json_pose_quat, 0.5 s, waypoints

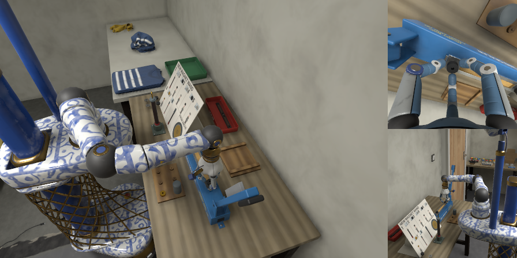R 488 -309 870, 0 0 -100, 10 99 0, 31, tips 0 -24 146, 21 12 146, -20 12 146. Base. Camera 294 -781 1642, 20 70 -69, 95 -30 -2
{"arm": {"position": [0.488, -0.309, 0.870], "rotation": [0.002, 0.052, 0.999, 0.000], "gripper": 0.031, "thumb": [0.000, -0.024, 0.146], "index": [0.021, 0.012, 0.146], "middle": [-0.020, 0.012, 0.146]}, "base": [0.000, 0.000, 0.000]}

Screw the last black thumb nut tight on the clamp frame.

{"arm": {"position": [0.488, -0.309, 0.868], "rotation": [0.000, -0.467, 0.884, -0.003], "index": [0.020, 0.011, 0.147], "middle": [-0.021, 0.012, 0.146]}}
